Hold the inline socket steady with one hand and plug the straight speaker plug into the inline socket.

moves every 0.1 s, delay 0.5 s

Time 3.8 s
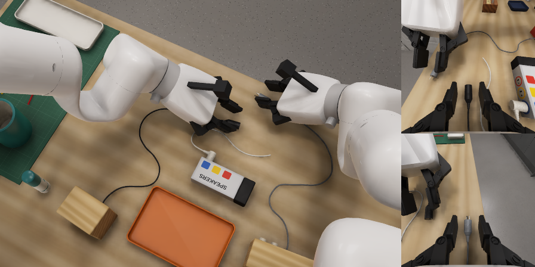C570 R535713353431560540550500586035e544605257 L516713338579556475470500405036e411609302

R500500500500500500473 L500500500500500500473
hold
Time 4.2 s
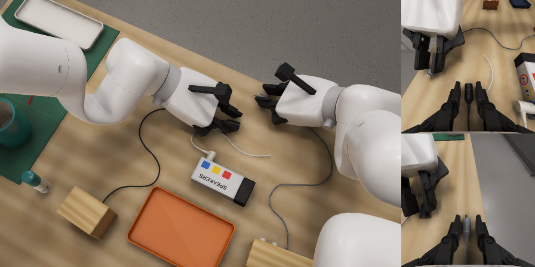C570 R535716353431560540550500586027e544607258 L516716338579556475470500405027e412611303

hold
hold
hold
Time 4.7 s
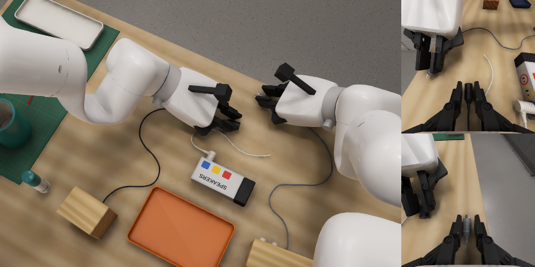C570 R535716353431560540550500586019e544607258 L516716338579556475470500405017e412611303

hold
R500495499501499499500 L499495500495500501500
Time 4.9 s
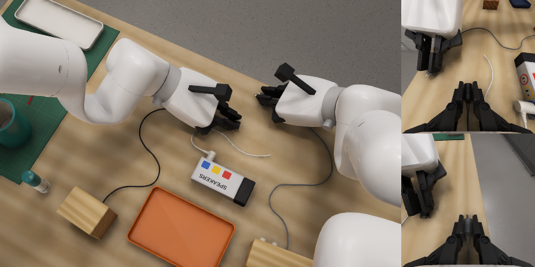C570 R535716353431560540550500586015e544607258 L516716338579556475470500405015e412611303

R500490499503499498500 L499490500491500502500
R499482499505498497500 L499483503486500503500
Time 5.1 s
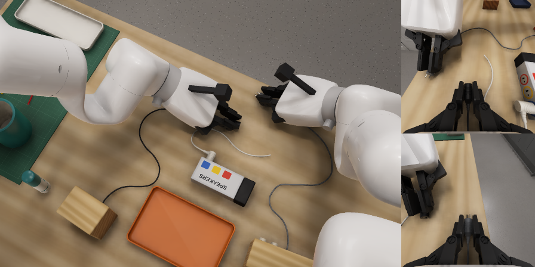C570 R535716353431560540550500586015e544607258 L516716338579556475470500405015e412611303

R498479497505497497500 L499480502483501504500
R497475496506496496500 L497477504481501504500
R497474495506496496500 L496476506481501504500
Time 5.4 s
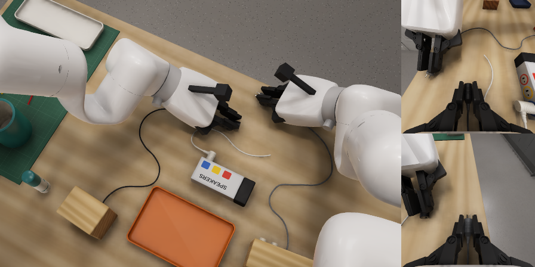C570 R535716353431560540550500586015e544607258 L516716338579556475470500405015e412611303

R495474495506495496500 L495476507480501505500
R495474494505496496500 L495477508480502505500
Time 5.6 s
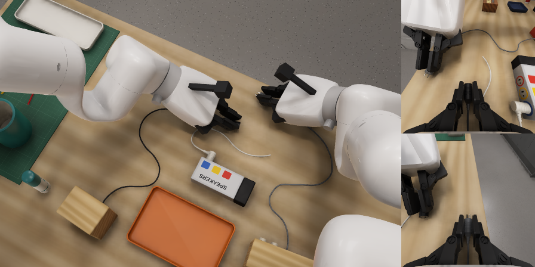C570 R536714353432560541550498587015e544606257 L516714338578555472470494405015e412611303

R494474493505496497500 L495477509480502504500
R494473493506496497500 L495478510481501504500
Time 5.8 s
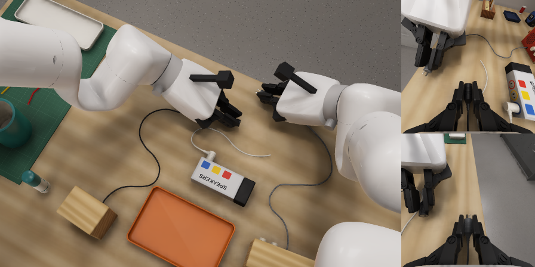C570 R535710352432560542548493587015e543603255 L516710338577554466471482406015e411611304

R494475492506496496500 L495478510481501504500
R494475492506496496500 L496478510480501504500
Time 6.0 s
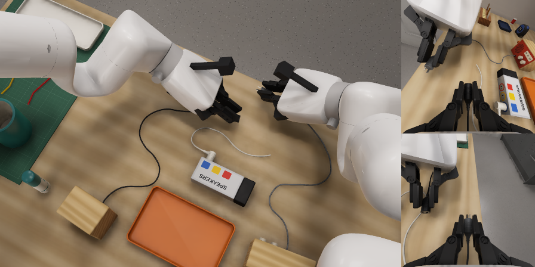C570 R534703351433561543545487588015e541598250 L515704340575551457471466410015e409611306

R493477492506496496500 L496480510480501504500
R493478492506496496500 L496481509480501504500
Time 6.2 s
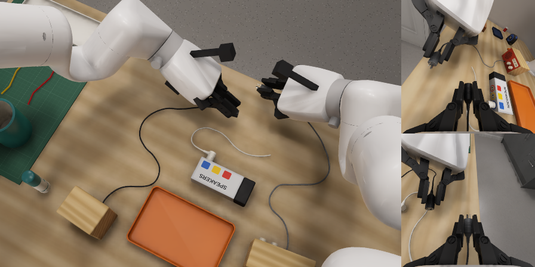C570 R534700350433561543542483589015e540597248 L514701341573548451472456415015e409612307

R493479493506496496500 L497482509481501504500
R494480494506496496500 L497484509481501504500
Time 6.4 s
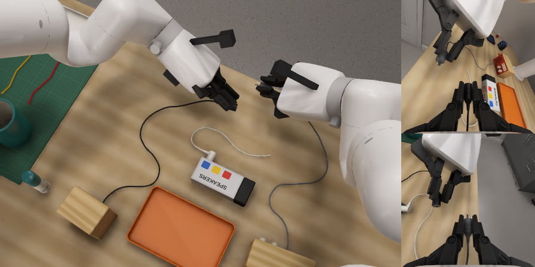C570 R532694349434561544540479589015e539594244 L513696343571543445473445421015e408614309

R493483494505496496500 L498486508480501504500
R493485494506496496500 L498487507480500504500
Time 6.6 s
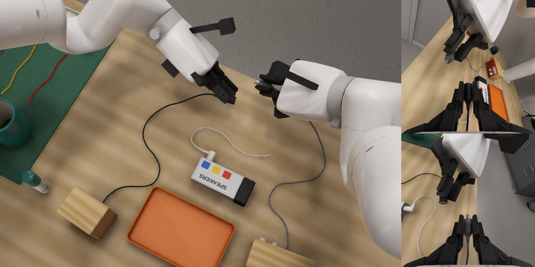C570 R531688346434561545536473589015e537590239 L512691345569536438475431432015e407619313

R493488495506496496500 L500488506481500504500
R494490497506496497500 L501490504481501504500
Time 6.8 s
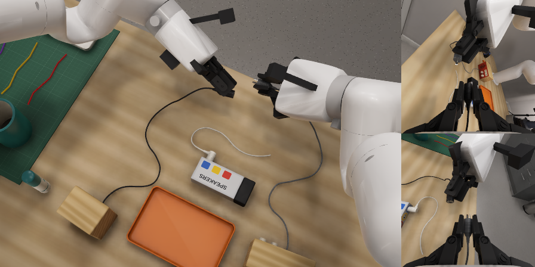C570 R530685345435561546533469589015e536588237 L512688347568531434476424440015e407621315

R495493499505497497500 L501494503483501503500
R496497499504498497500 L501497501486500502500
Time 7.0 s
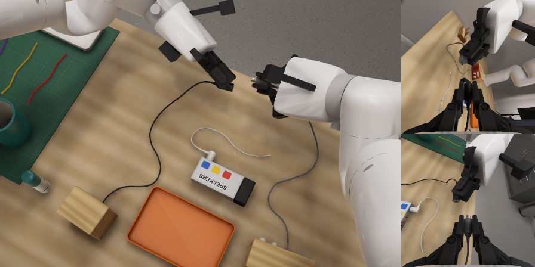C570 R529681344435560547530464588015e535587233 L511684348567525430479416450015e407626317

R497498500503498498500 L503497500490500502500
R498499500502499499500 L502498500493500502500
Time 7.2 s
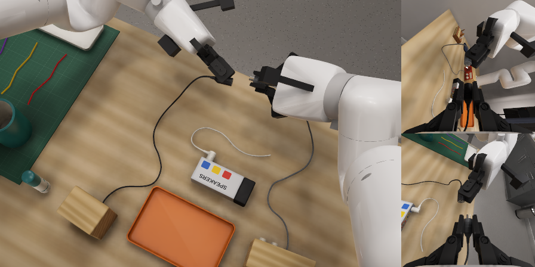C570 R527678343436561547526460588015e533585230 L510682350566517427481409462015e407631320

R497500501 L503499500
R496500501 L504500499
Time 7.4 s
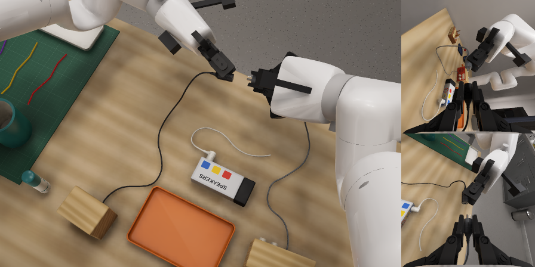C570 R526675342436560548523455586015e533585228 L511679351565509425484405475015e407636322

R496500501 L504500499
R498501501
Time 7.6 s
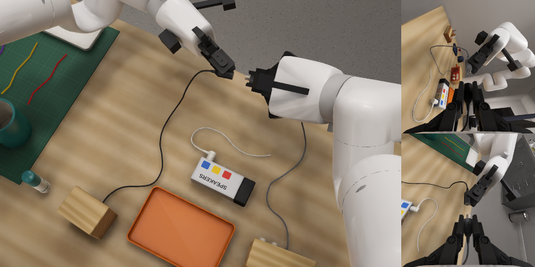C570 R525675342437560549520452585015e532584227 L511679351565501424486402486015e407641323

L501501499
L501500500
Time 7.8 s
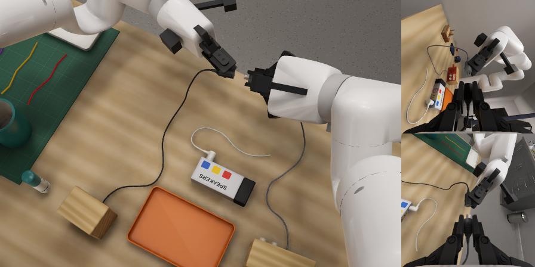C570 R525674342437560549519451585015e532584227 L511678351565499424488401490015e407642323

R500499500
hold
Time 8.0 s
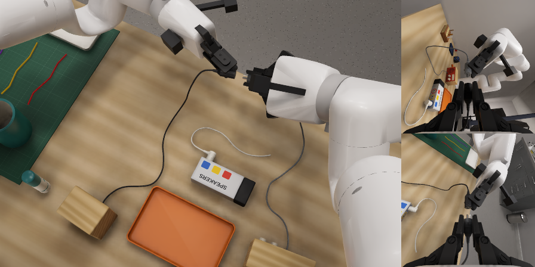C570 R524674342437560549519451585015e532584227 L512678351565499424488401491015e407643323

hold
hold
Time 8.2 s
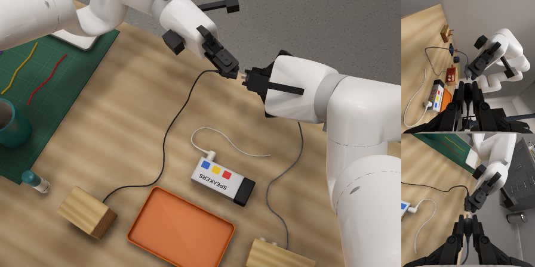C570 R523674342437560549520451585015e532584227 L513678351565499424488401491015e407643323

hold
R499501501500499499500
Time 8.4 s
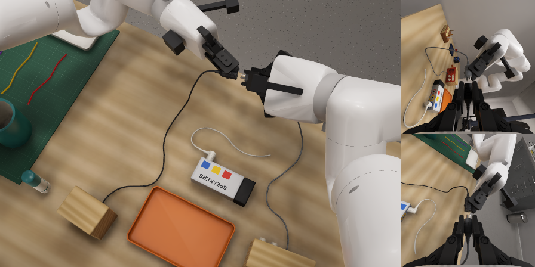C570 R523675342437560549519451585015e532584227 L513678351565499424488401491015e408643323

R498501502
R497500502
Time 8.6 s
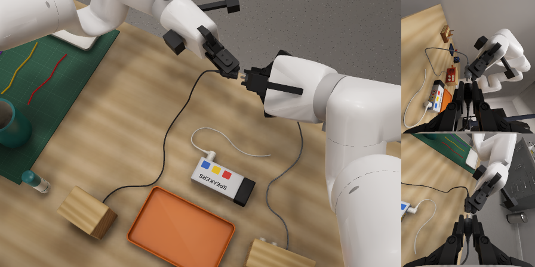C570 R523674342437560549520451585015e532584227 L513678351565499424488401491015e408643323

R497500501
R497500501
R497500500
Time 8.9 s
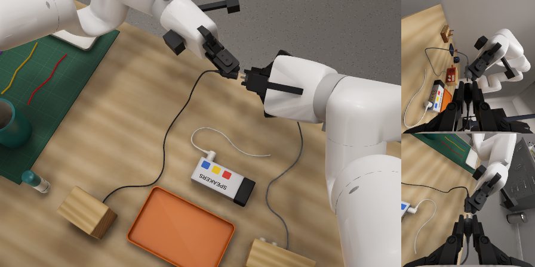C570 R523674342437560549519451585015e532584227 L513678351565499424488401491015e408643323

R496500500500499500500 L501499499
R494500500 L502499498
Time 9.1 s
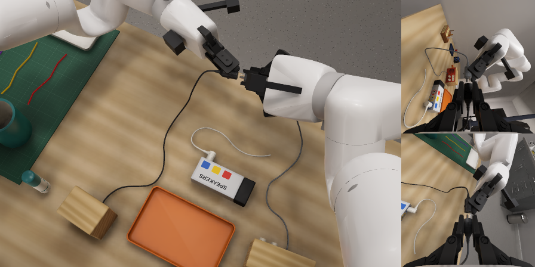C570 R522675343437560549518451585015e532584228 L513678351565499424488401491015e408643323

hold
hold
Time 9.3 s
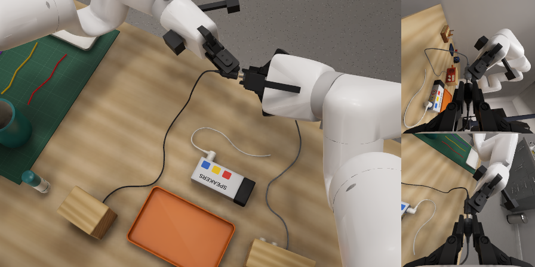C570 R522675343437560549518451585015e531584228 L513678351565499424488401491015e408643323

hold
R494500501500499501500 L503499498500500499500
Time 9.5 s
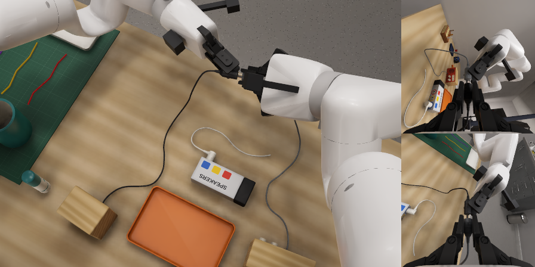C570 R522675343437560549518451585015e531584228 L513678351565499424488401491015e408643323

R492500501 L504498497
R488501501500498501500
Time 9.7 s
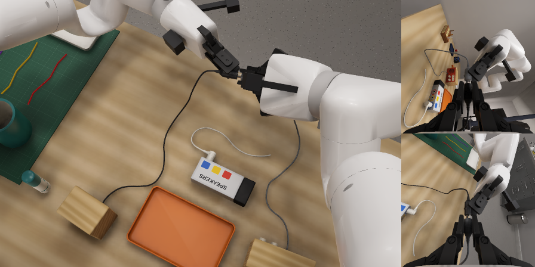C570 R521675343437560548518451585015e531584228 L513678351565499424488401490015e408643323

R486501501 L505497495
R484501501500497502500 L506497495
R483501501 L508497494499500499500
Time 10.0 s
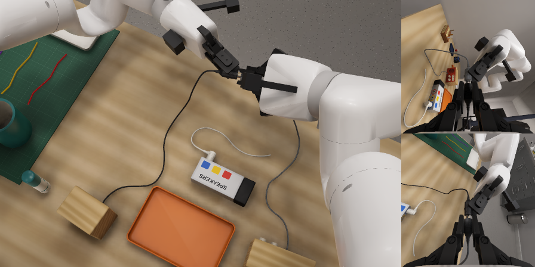C570 R521675343437561549518451585015e531584228 L513678351565499424488401490015e408643323

hold
L507497495
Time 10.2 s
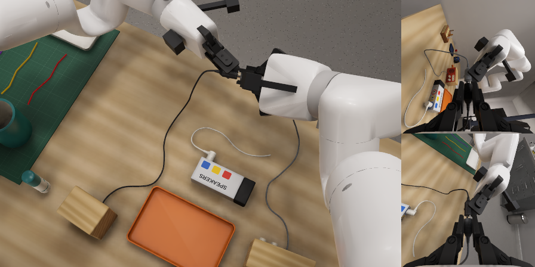C570 R521675343437560549518451585015e531584228 L513678351565499424487401490015e408643323

R491500500500499501500 L504498497
R496500500 L503499498
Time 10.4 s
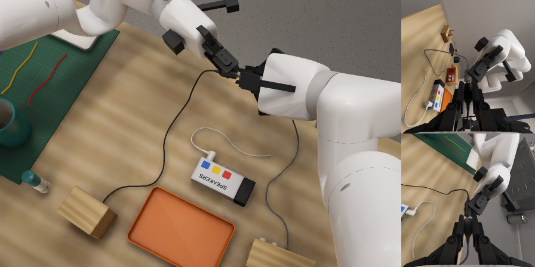C570 R520675343437560549518450585015e531584228 L512678351565499424488401490015e407643323

R500501500500500500500 L501500499500500500500
R503501500 L500501501
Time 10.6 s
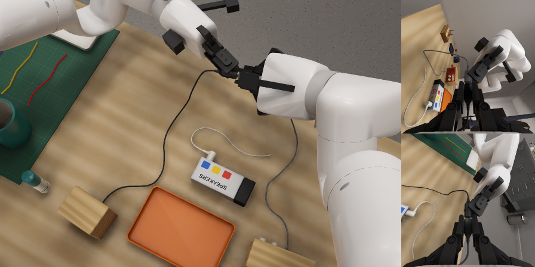C570 R520675343436560548518451585015e531584228 L513678351565499424487401491015e407643323

R504500500 L499500501
hold
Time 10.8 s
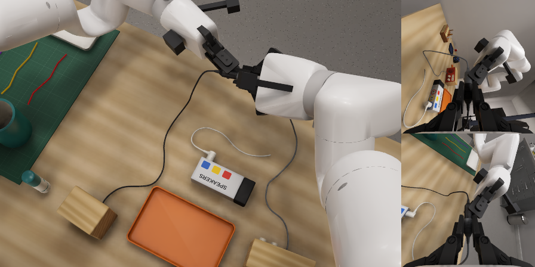C570 R519675343437560548518451585015e531584228 L513678351565499424487401491015e408644323

hold
R502500500 L499500501500500500521
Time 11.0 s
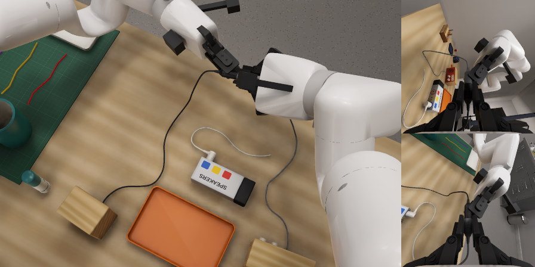C570 R519675343437560548518451585015e531584228 L513678351565498424487401491015e408644323

R501500500 L500500500
R500500500500500500500
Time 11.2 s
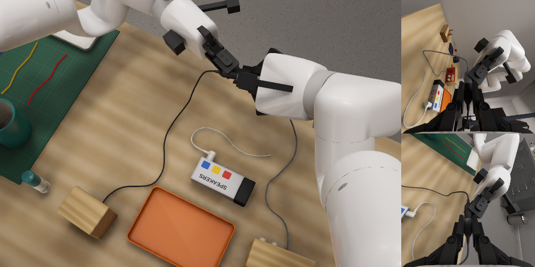C570 R519675343437560548518451585015e531584228 L513678351565499424487401491015e408644323

L499500501
L495500507
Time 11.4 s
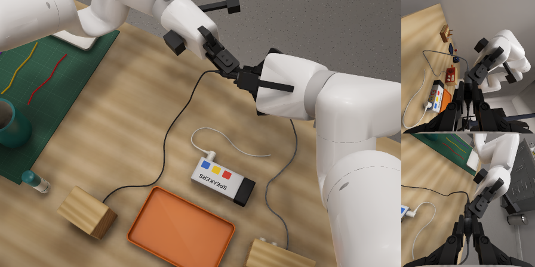C570 R520675343436560548518451585015e531584228 L513678351565498424487401491015e408644323

R501500500 L489499515
R505505500496500502500 L478494524
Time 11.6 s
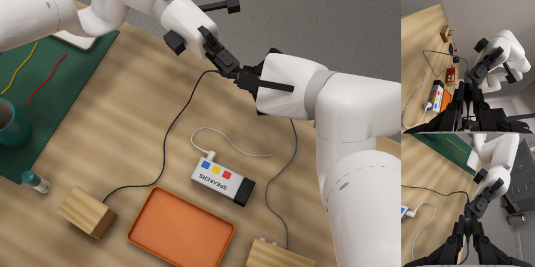C570 R520675343436560548518451585015e531584228 L513678351565498424487401491015e408644323

R510511501492501504500 L468489527
R515522501487501506500 L460484522
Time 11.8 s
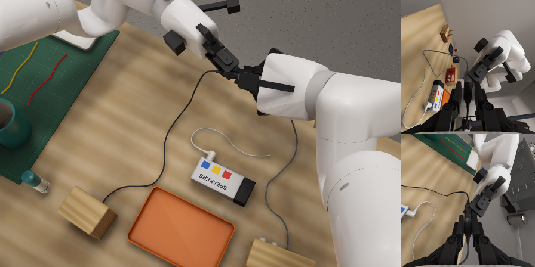C570 R520675343436560548518451585015e531584228 L513678351565498424487401491028e408644323

R517530502485501507500 L458482512500500500540
R516537501484500508500 L461479503500500500540e481460500
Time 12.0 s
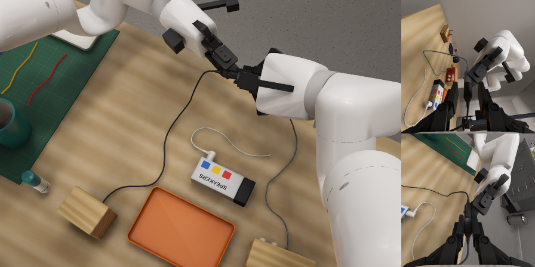C570 R520675343436560548518451585015e531584228 L512678352565498424487401491036e408644323

R512538501485500508500 L467482498500501500540
R509540501486501507500 L476487495500501500540
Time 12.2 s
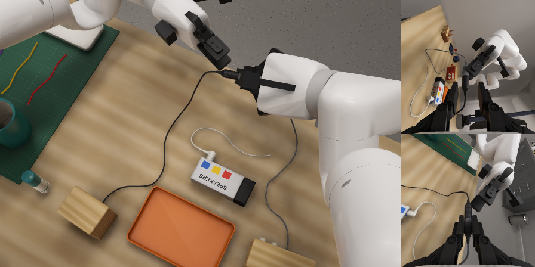C570 R521676343435561546519454587015e531585229 L507677357565498424487401491036e406647324

R507542500487501506500 L483491496500500500540
R505542500488501505500 L491495497500501500536
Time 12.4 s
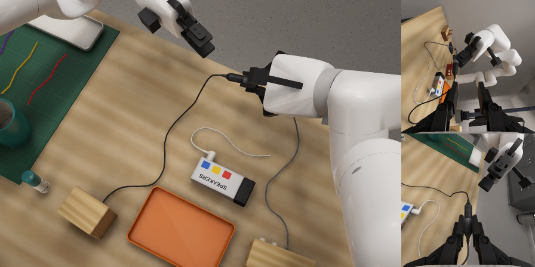C570 R525683344433562539522466591015e535588236 L497673362565499424487401491036e400641326

R503541500489501505500 L497498498
R501534500493501503500
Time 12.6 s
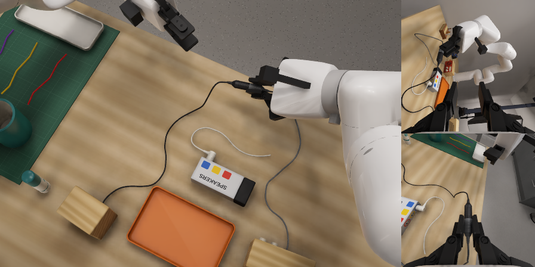C570 R527688344430562534523474594015e537590239 L491670362565499424488401491041e398637326

R501526500496500502500
R500516501
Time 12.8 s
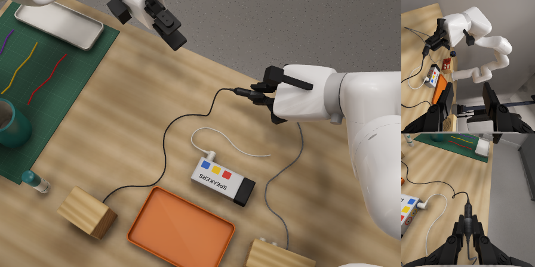C570 R529699344426562527525487596015e541597248 L486667361565499424487401491062e394629325

R500512500
hold
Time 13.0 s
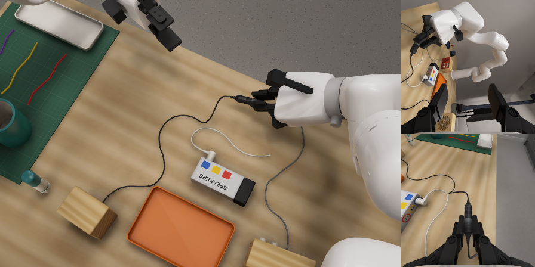C570 R530705344425562524526494596015e542600251 L485666360565499424487401491075e394628325

R500502500
hold
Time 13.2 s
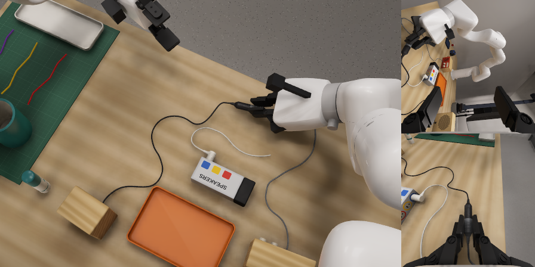C570 R530712344423561521526499597015e545606257 L485666360565499424487401491089e394629325

hold
hold
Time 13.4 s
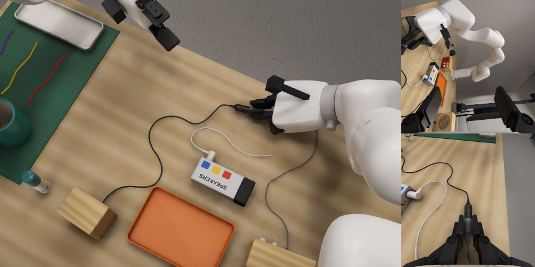C570 R530715344423561520525500597015e545607258 L485666360565499424487401491089e394629325

R500500500500500500519
hold
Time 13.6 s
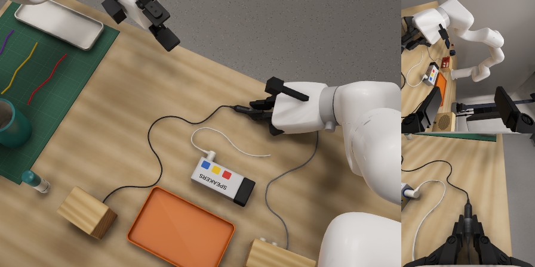C570 R530716344423561520526500597015e546608258 L485666360564499424487401491089e394629325

hold
hold
hold
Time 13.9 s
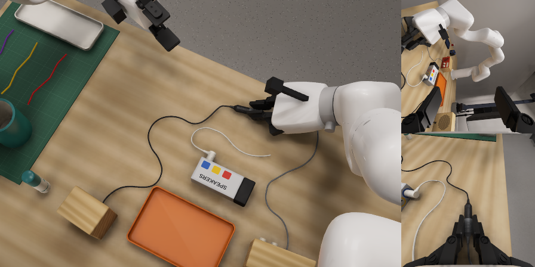C570 R530716344423561521526500597015e546608258 L485666360564499424487401491089e394629325

hold
R501498500
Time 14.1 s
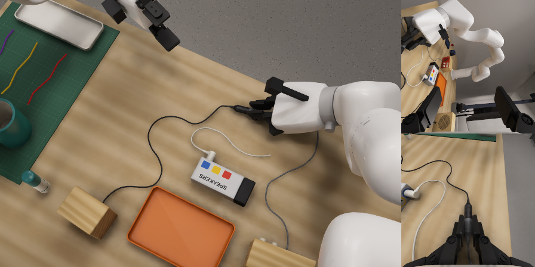C570 R530716344423561521526500597016e546608258 L485666360564499424487401491089e394629325

R502492499
R504482499500500500540
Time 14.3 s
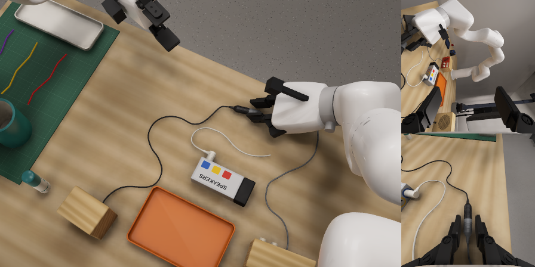C570 R530716344423561521526500597034e546608258 L485666360564499424487401491089e394629325

R508470498500500500540e494486489
R511461497500500500540
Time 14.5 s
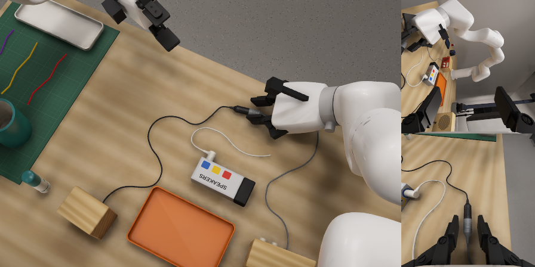C570 R530716344423561521526500597034e546608258 L485666360564499424487401491089e394629325

R514455497500500500540
R515457496500500500540
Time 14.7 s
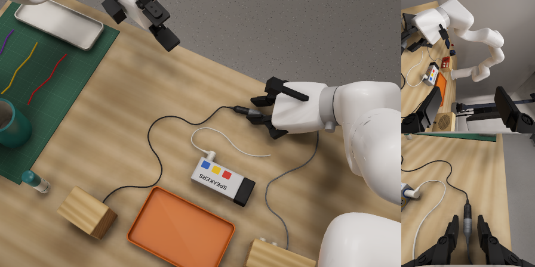C570 R530715344423561520526500597034e546608258 L485666360564499424487401491089e394629325

R516461496500500500536
R514467496
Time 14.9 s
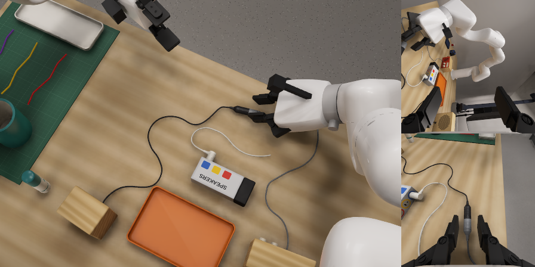C570 R531711344423561521526500597035e545606257 L485666360564499424487401491089e394629325

R510476497
R507484498
